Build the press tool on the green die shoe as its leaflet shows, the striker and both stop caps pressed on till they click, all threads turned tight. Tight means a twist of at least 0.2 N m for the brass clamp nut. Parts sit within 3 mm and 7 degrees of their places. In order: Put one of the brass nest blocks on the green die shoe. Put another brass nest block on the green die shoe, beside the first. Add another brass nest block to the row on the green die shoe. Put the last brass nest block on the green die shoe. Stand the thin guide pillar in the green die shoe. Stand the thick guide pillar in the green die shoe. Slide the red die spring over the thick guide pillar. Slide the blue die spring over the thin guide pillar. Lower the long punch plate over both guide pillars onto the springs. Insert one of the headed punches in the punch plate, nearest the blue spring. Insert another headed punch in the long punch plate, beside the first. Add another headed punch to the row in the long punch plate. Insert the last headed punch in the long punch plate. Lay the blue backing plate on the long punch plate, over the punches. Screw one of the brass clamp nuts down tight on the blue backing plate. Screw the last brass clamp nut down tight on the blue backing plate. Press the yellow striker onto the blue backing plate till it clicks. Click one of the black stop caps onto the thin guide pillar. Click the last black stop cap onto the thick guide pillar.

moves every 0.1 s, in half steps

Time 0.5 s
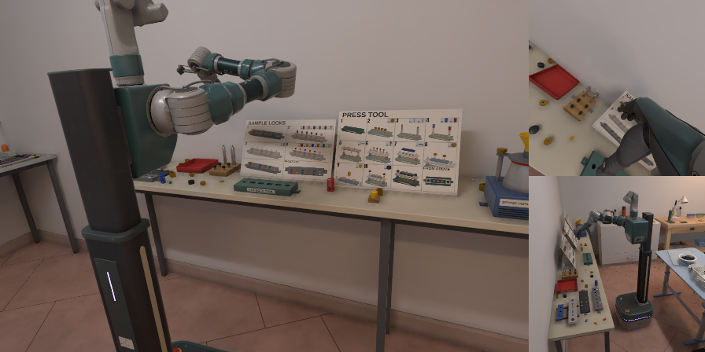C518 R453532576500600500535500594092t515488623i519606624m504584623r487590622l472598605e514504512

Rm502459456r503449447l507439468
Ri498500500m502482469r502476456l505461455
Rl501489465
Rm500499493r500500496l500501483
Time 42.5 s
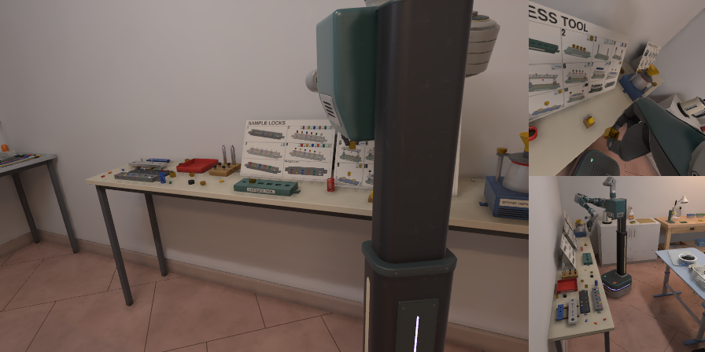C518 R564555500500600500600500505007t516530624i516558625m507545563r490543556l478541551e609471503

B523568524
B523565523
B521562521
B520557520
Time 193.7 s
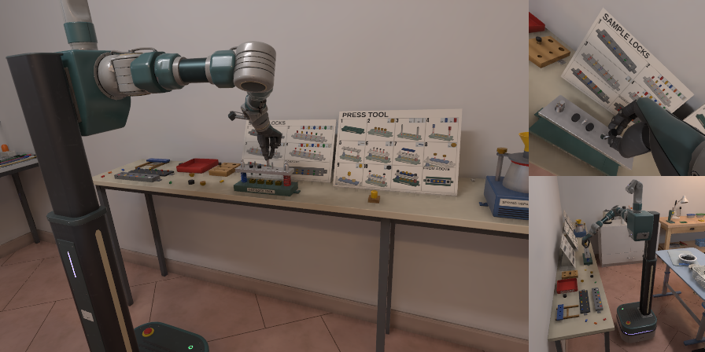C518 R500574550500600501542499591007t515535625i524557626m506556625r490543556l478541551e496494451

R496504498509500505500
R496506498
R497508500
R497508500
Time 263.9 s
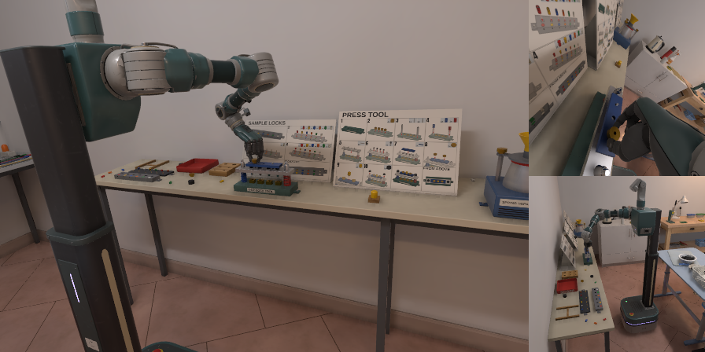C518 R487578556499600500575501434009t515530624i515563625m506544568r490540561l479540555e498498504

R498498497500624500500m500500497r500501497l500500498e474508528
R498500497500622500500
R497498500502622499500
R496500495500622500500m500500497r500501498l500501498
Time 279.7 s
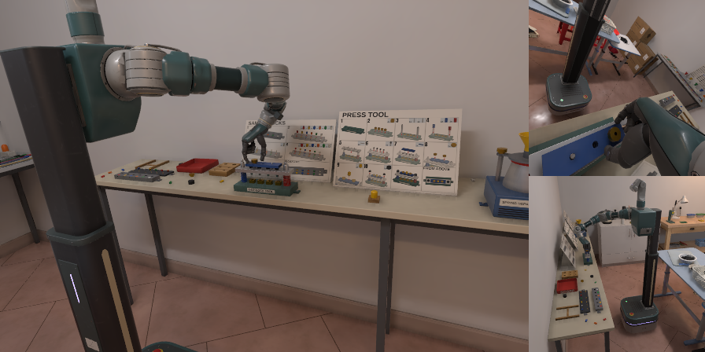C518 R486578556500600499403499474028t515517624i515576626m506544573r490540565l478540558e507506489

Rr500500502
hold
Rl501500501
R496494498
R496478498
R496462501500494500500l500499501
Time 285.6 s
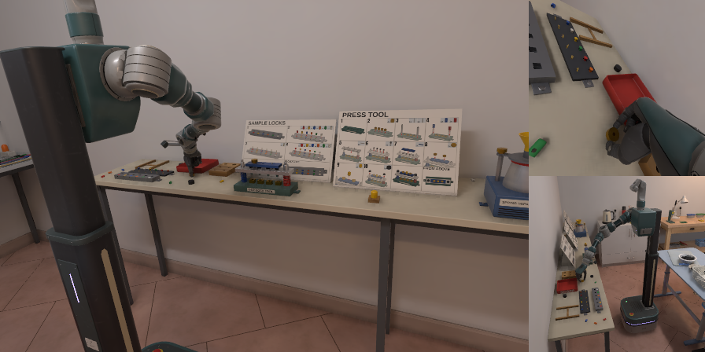C518 R407605615500600500483500599014t515525624i515564626m506544574r490540566l478539560e451528524

Rt500504500i500496500
Rt500501500
Rt500507498i501492497m500500499r500500498l501500499
Rt501512497i502487496m500500497r500500497l501501497
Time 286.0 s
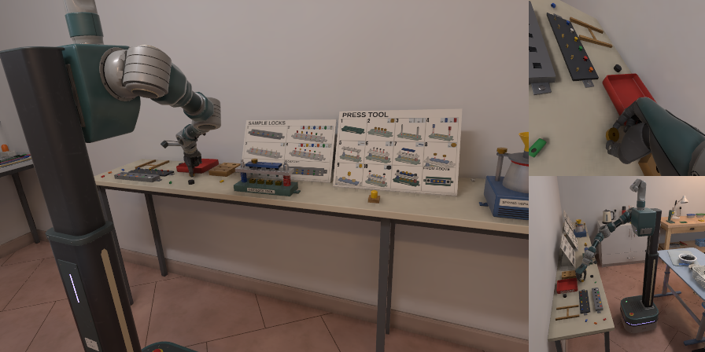C518 R407605615500600500483500599012t515526624i515561625m506544573r490540566l479539559e451528524

Rt501514496i502486495
Rt501514497i502486496m500500497r500500497l501501497
Rm500500497r500500497l501500498
Rm500500497l500500498
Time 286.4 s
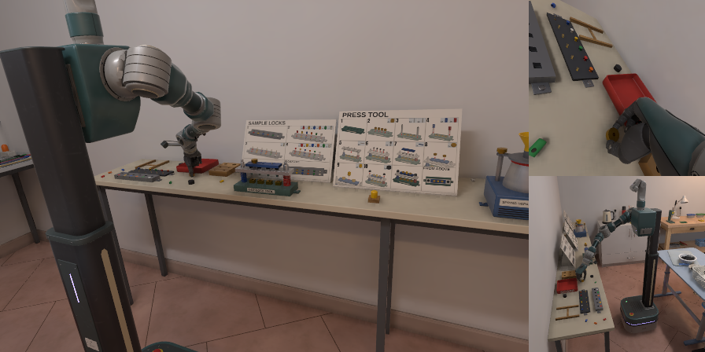C518 R407605615500600500483500599011t515527624i515561626m507544569r490540562l479540556e451528524

Rt501514496m500500497r500500497l500500498
R500490497
R500472497m500500497r500501497l500501498
R507448492e533486497
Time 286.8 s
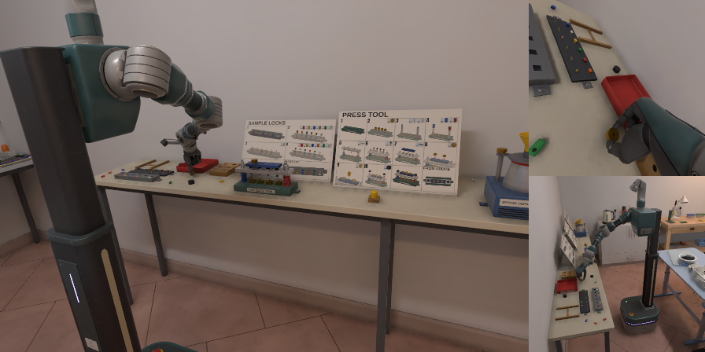C518 R407602615500600500483500599011t515527624i515561626m507544566r490541559l478541553e453527524

R521426484500502500500
R544416468m500500497r500501498l500501498
R567414453500502500500
R584424439498502501500
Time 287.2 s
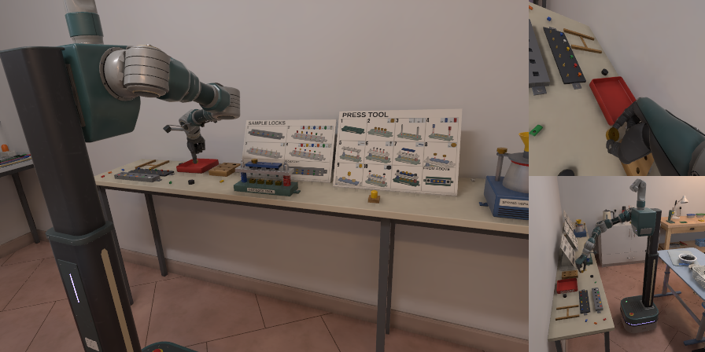C518 R417586608501600501485499599011t515527624i515561626m507544563r490542557l478542551e469520521

R592436433498502501500m500501499r500501499
R596446431498502501500
R597452429498504501500
R601458428
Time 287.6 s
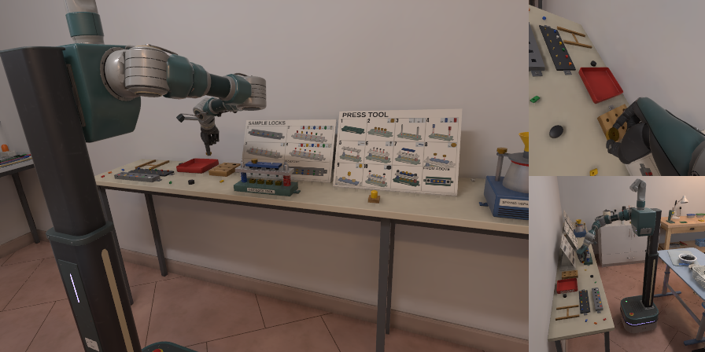C518 R437575594500600501487499599011t515527624i515561626m507545562r490542556l478542551e491513508

R601464428
R603470427497502500500
R603472427
R605474426499504498500
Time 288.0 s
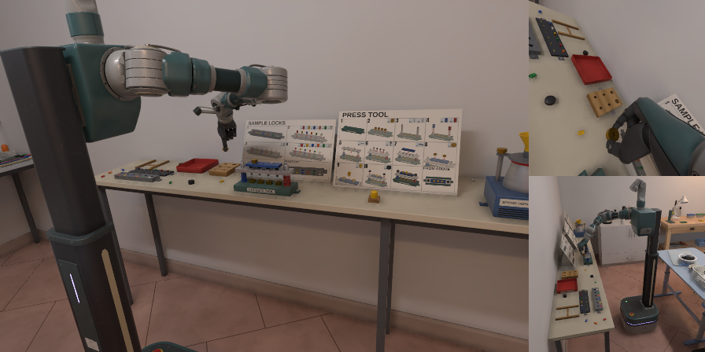C518 R458569580500600501488499599011t515527624i515561626m507545562r490542556l478542551e506507491

R603480424
R603484424498502501500
R602486426498502501500
R603490427
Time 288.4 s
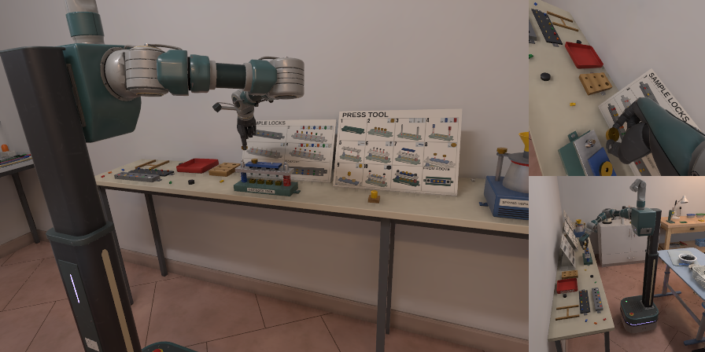C518 R480566565500600501490499600011t515527624i515561626m507545562r490542556l478542551e516503469

R603496427499502498500
R596502431
R583510438498502501500
R566520451
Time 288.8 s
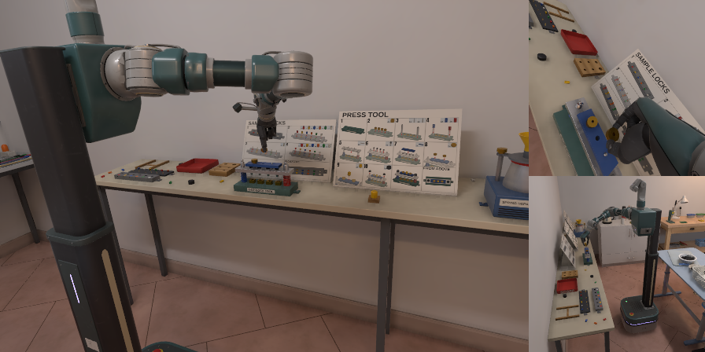C518 R499567552499600500491500600011t515527624i515561626m507545562r490542556l478542551e519500451

R547532466
R527536479
R510532490
R500520497
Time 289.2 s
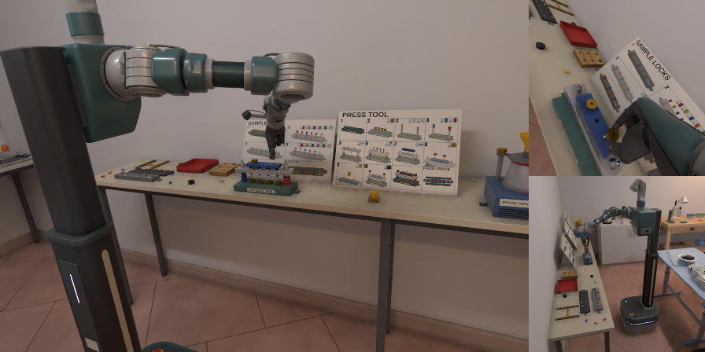C518 R504573549499600500491500600011t515527624i515561626m507545562r490542556l478542551e519501447

hold
hold
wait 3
R496498501
hold
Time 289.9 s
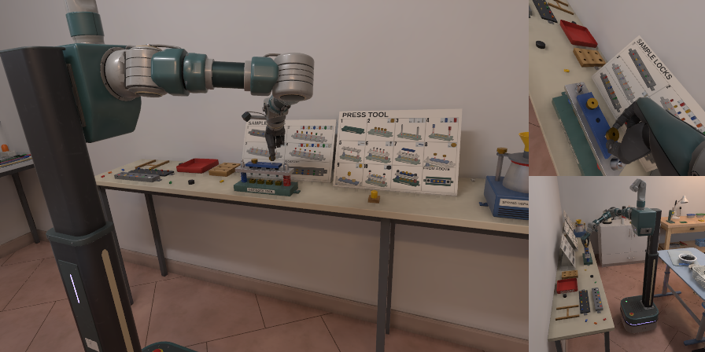C518 R504574549499600500491500600011t515527624i515561626m507545562r490542556l478542551e519502447

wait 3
R494500499
R494502499
R494504499
R496506498
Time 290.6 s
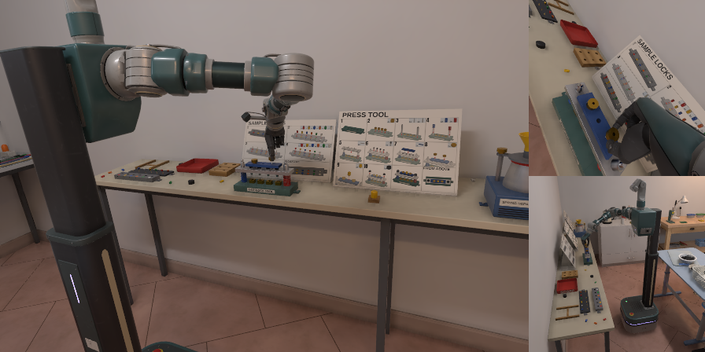C518 R504575549499600500491500600011t515527624i515561626m507545562r490542556l478542551e519502447

R496506498
R496506498
R497504500
R497504500
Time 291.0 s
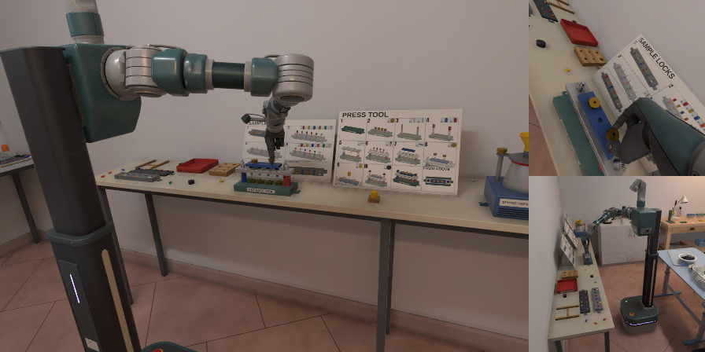C518 R503576549499600500491500600011t515527624i515561626m507545562r490542556l478542551e518502448

R497502500
R497502500
R497502500
hold
hold
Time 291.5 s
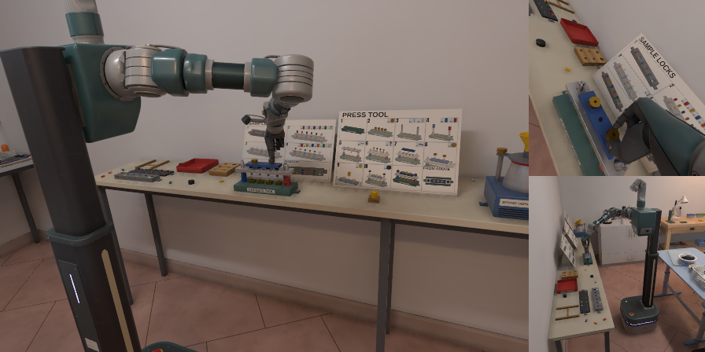C518 R503577549499600500491500600011t515527624i515561626m507545562r490542556l478542551e518503448

R497498500
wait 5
R497500500502504499500t500515496i503485494
R497500500502510499500
R498500497499526498500
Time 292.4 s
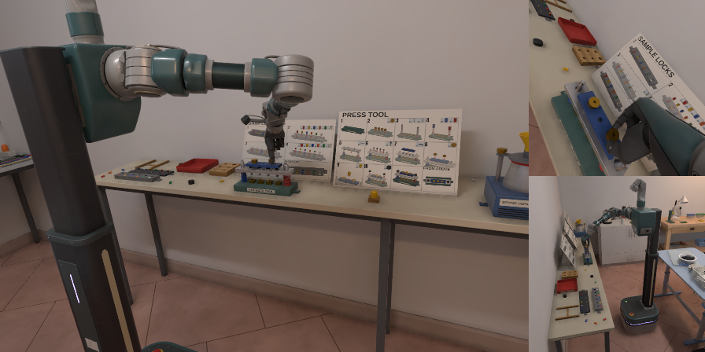C518 R504577549500600501494499600011t515526624i516560625m507545562r490542556l478542551e518503447

R499500498499542498500
R499500498500564500500
R499500498500582500500
R499500498502596499500
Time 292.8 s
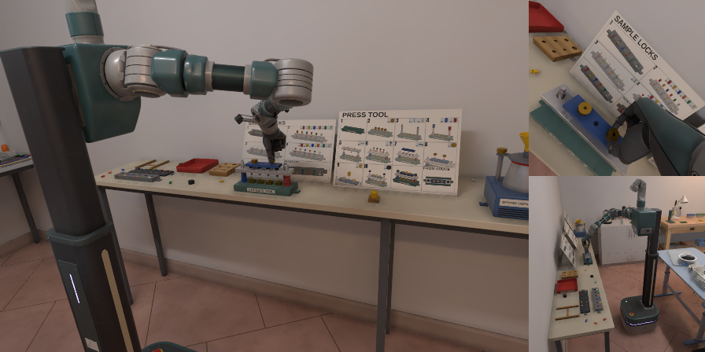C518 R504577549500600500534501594011t514527624i517561625m507545562r490542556l478542551e518505449

R499500498502608499500t503516496
R500498497502616499500
R500498497502620499500
R499498498502620499500
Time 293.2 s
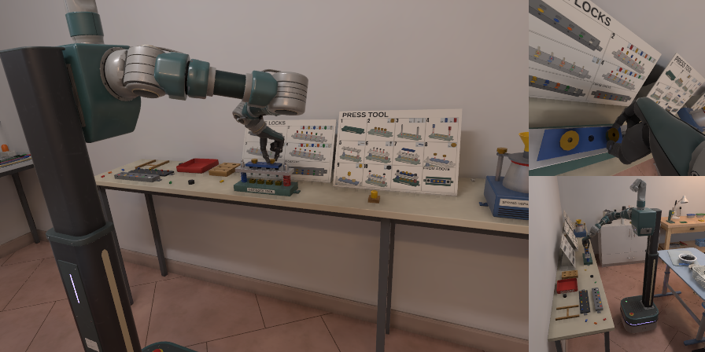C518 R504577548500600501590500543012t514526624i517560625m507545562r490542556l478542551e515513462

R498500497500620500500e468528599
R496500495500620500500e471496599
R495500496497620500500t504516496i501486495e470468602
R495498496497620500500e471454593
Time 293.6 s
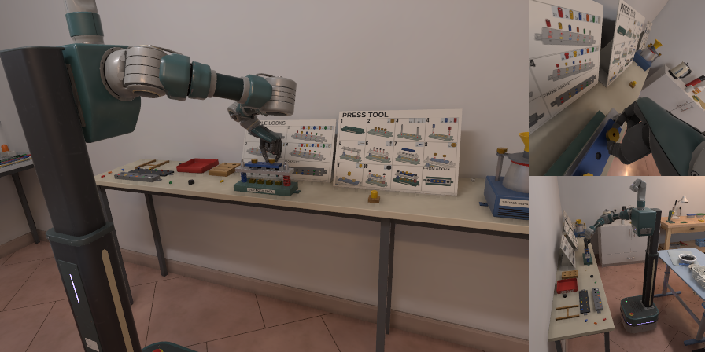C518 R504577548500600502596500473011t513526624i517560625m507545562r490542556l478542551e510513481

R495498496498620501500e471452581
R495498496500620500500e471452571
R496498498500620500500e473452557
R496498498501622502500e477456548
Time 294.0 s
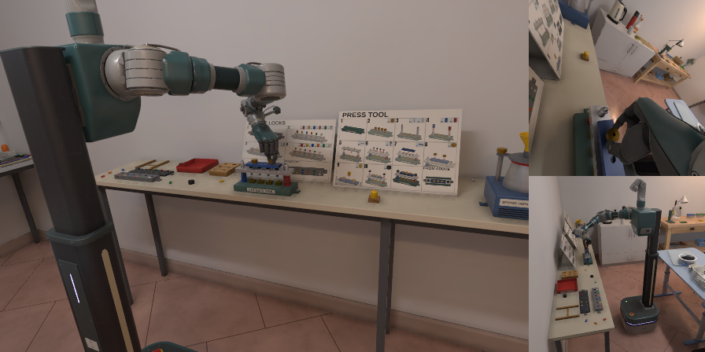C518 R503577547501600500536500407011t515526624i516560625m507545562r490542556l478542551e504504495

R494498499503622500500
R496498501503622500500e497504502
R496500501503620500500
R496500501504620502500
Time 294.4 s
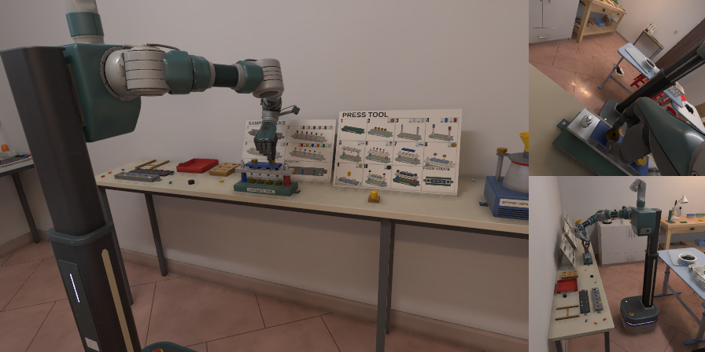C518 R503577547502600499455500411011t514527624i516561625m507545562r490542556l478542551e503503496

R496500501504622502500
R498500501504622502500t504516496
R498500501503622500500
R498500501503622500500
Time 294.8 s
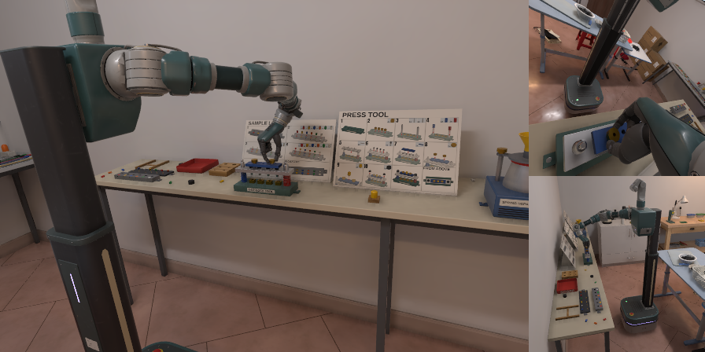C518 R503577548502600499404501473011t515527624i516561625m507545562r490542556l478542551e511505483

R500500503503622500500
R500500503506622501500
R501500502504622499500
R500500500504614499500
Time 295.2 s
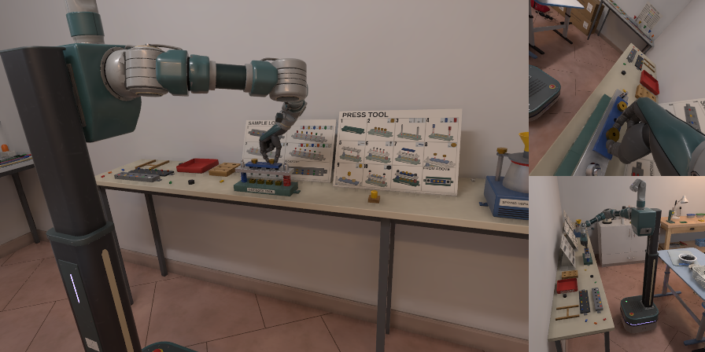C518 R503577549501600498415502553011t516527624i515561625m507545562r490542556l478542551e517503463

R501500502504598499500
R501500502504584499500
R500500500503568500500e504470476
R499500498504542502500
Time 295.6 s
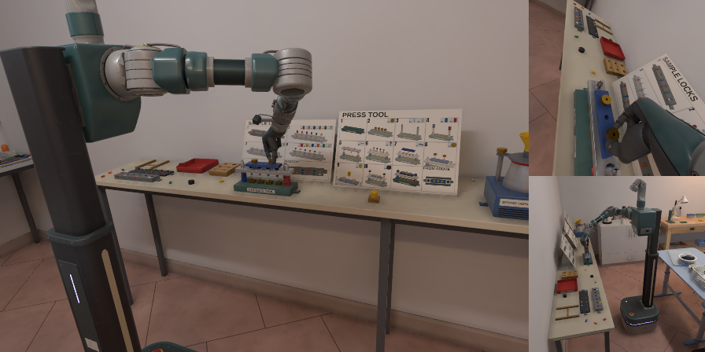C518 R503577549501600499460501591011t516527624i515561625m507545562r490542556l478542551e519498453

hold
R497500500
hold
Rt501514496i502487496
Rt501506499i501494499
R497498500502498499500t500499500i500501500
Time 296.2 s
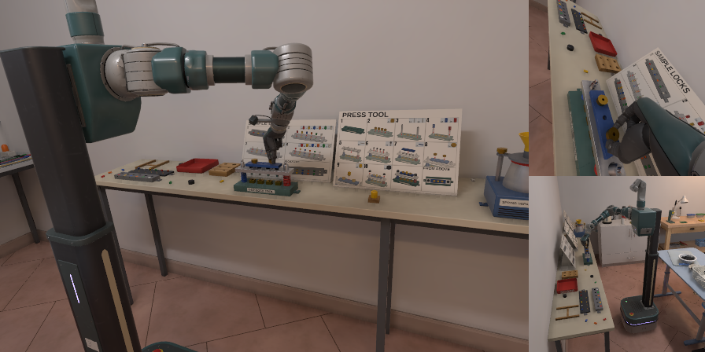C518 R503577549500600500466500594012t516527624i515562625m507545562r490542556l478542551e519497452

R497498500502494499500
R497498500500490500500t500498500i500502500
R497498500500480500500t500498500i500502500
R496498498500466500500t500496500i500504500
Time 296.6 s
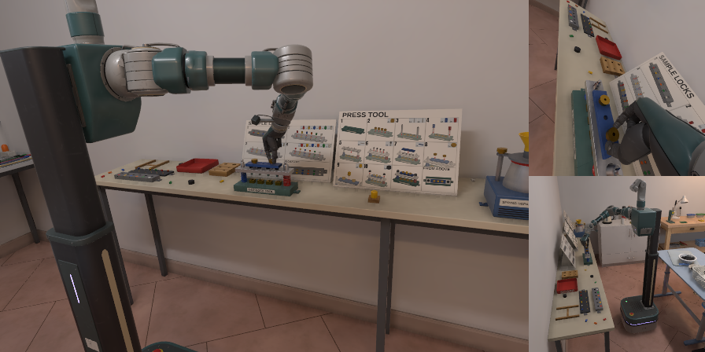C518 R503577549500600500456500590016t516524624i515564625m507545562r490542556l478542551e519497453

R498500497500442500500i500506500m500499505r500500503l501498502
R498500497500416500500t499499500m500499506r500499504l501497503
R498498497500398500500i500504500m500500506r500500505l500499504
R496498498500386500500m499500506r500499504l500499503
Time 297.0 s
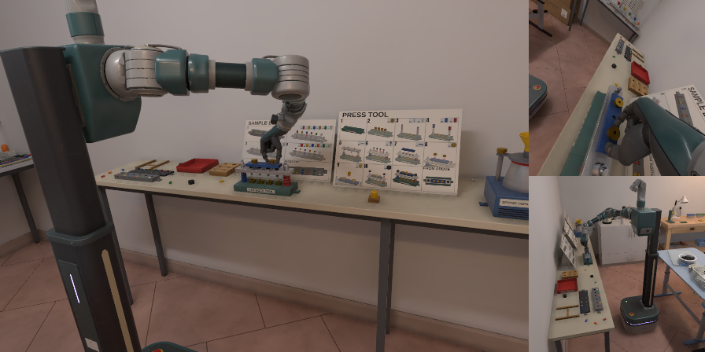C518 R504577548501600500414500551020t515522624i515570625m507544569r490542561l478540555e518502460

R496498498498380501500m499500505r500500504l500500502
R496498498497378500500m500500502r500500502l500500502
R496496498497378500500m500500502r500500502
R498496497499378498500l501500502
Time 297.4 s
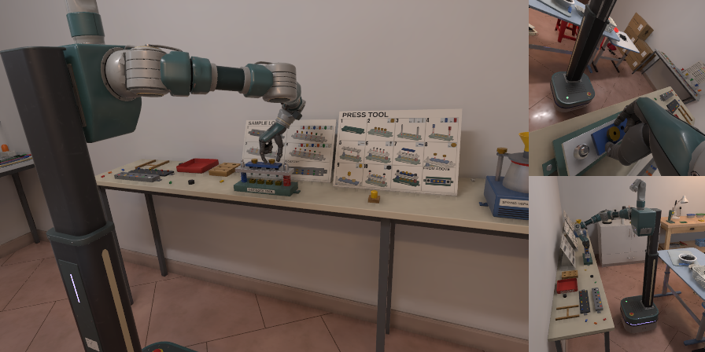C518 R503577548499600501405500469020t515522624i515571625m506544573r490542564l478539557e511505481

R499496498499380498500
R500498497498380497500m500500501r500499501l500500502
R499498498498378497500l500500502
R500498500498378497500r500499501
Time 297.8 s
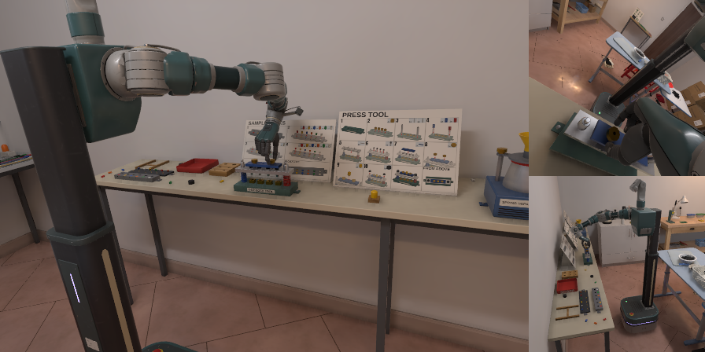C518 R503577548499600501459500409020t515522624i515571625m506544574r490541565l478539559e504504495

R500496500498378497500e484470528
R502496499499378496500r500500501
R502496499500378497500
R500498500499380498500
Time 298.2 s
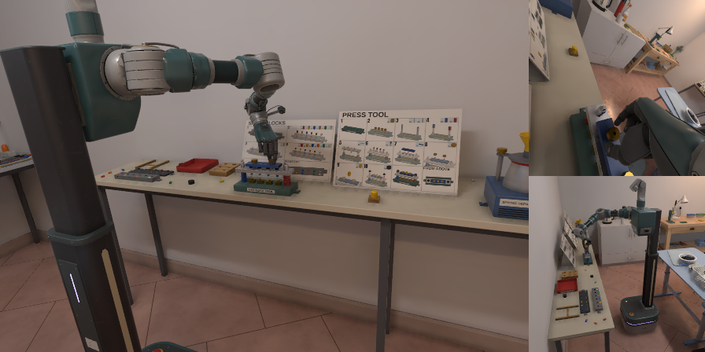C518 R503577548500600500541501409020t515522624i515571625m506544574r490540566l479539560e503498497

R500498500499380498500
R498498501499380498500
R497498500499380498500
R497498500500380500500
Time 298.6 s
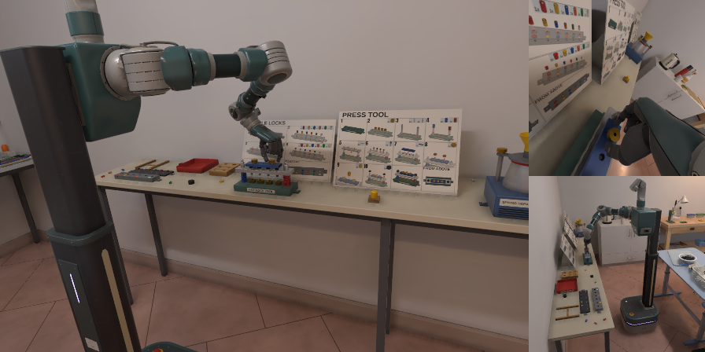C518 R504577548500600500595500470020t515522624i515571625m506544574r490540566l479539560e508492490

R497500500500380500500
R497500500500380500500
R494500499500380500500e535496399
R496498498500380500500e532506389
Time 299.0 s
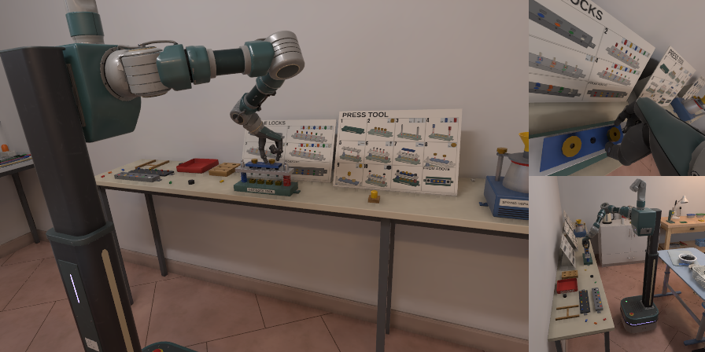C518 R503578548500600500586500551020t515522624i515571625m506544574r490540566l479539560e515488474

R499498498500382500500
R500498500500386500500
R500500500500402500500
R501496502503442500500
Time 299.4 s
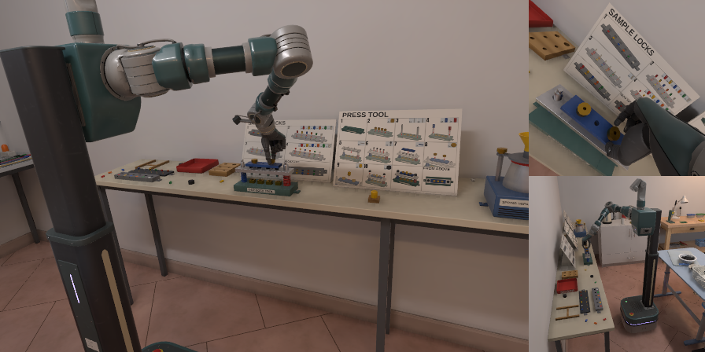C518 R503578548501600499535500594020t515522624i515571625m506544574r490540566l479539560e518487458

hold
R499498498501498502500
hold
hold
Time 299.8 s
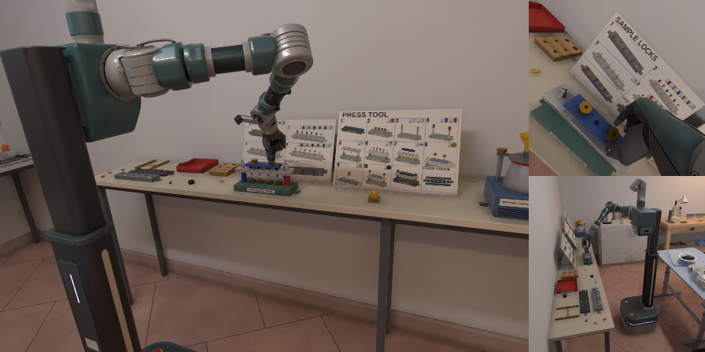C518 R504577548500600501526499597020t515522624i515571625m506544574r490540566l479539560e519486456

hold
hold
R497500500
R497502500
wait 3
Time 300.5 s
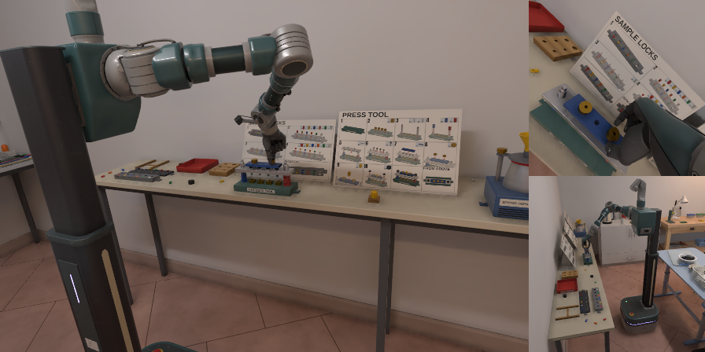C518 R504577548500600501526499596020t515522624i515571625m506544574r490540566l479539560e519487456

R496498495500516500500t500504500i500496500e500516497
R496498495500530500500t500505500i500495500e503532490
R496498495500524500500
R497498500500510500500t500504500i500495500
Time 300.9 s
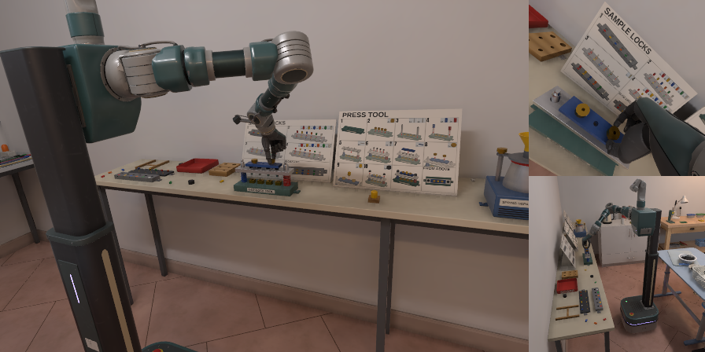C518 R504577548500600500539500592014t515527624i516567625m506544574r490540566l479539560e519491455

R497498500500504500500t500504500i500495500
R497500500500506500500t500504500i500495500e502510499
R496500498500514500500t500502499i500497499
R496500498500526500500t501508498i501491497m500500498r500500498l500500498
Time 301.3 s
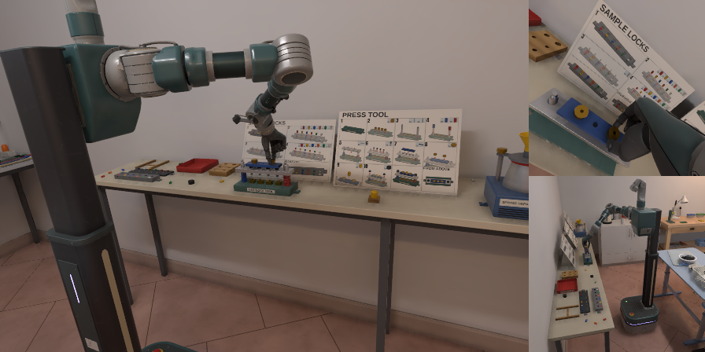C518 R504577548500600500544500590011t515529625i515565626m506544574r490540566l479539560e519492455

R497500500499546498500t501514496i502485495m500500497r500500497
R497498500500566500500t502515496i502484495l501500497
R497498500502592499500t502515496m500500497r500500497
R499498498502612499500m500500497r500500497l501501497
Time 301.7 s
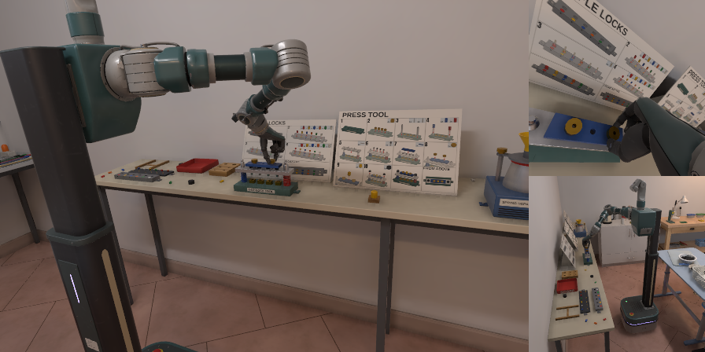C518 R504578548499600500578500563009t515529624i515563625m506544571r490540563l479539557e518495463

R499498498500622497500t502516495m500500497e473516602
R497498500499624498500m500500497r500500497l500500498e467508601
R497498500500624500500m500500497l500500498
R499498498500624500500m500500497r500500497l500500498
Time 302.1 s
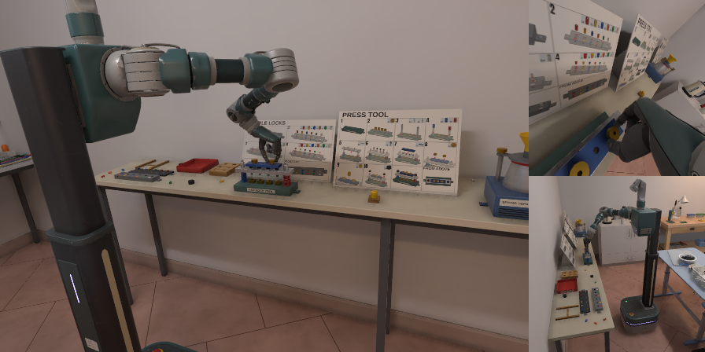C518 R503578548500600501600500494009t515529624i515563625m507544567r490540560l479540554e512498483

R498498497500624500500e463522570
R498500497499624498500m500500497r499501498l500501498e462500568
R498498497500624500500e466490560
R498498497500622500500e472488542
